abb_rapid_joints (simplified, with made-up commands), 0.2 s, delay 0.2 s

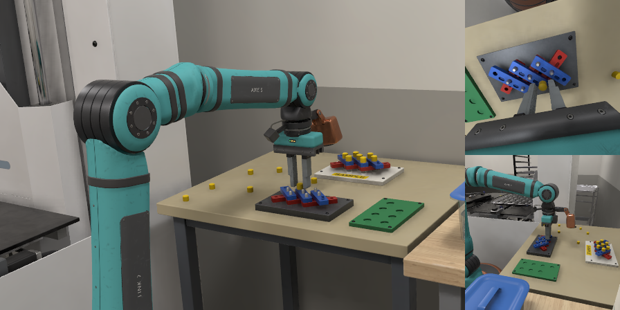R joints -11 1 99 0 80 -2, 657 111 56, 0 0 -100, -21 98 0, 24. Camera -495 -1001 549, 63 74 -25, 74 -66 -8
MoveAbsJ [-10.5,1.0,99.1,0.0,79.8,-1.6], v10, fine, tool0;
g_MoveTo 24.1;

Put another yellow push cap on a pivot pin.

MoveAbsJ [-11.8,4.5,92.8,0.0,82.6,-0.3], v150, fine, tool0;
